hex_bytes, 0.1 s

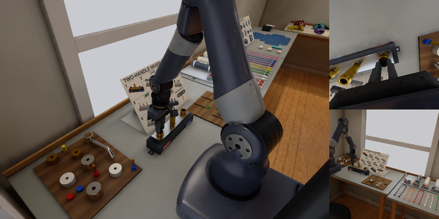R -2 544 577, 0 100 0, -59 0 -81, 19. Base. Camera 655, 2 61 79, 100 -3 0

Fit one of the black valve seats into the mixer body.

80080080D800800800E83800800800
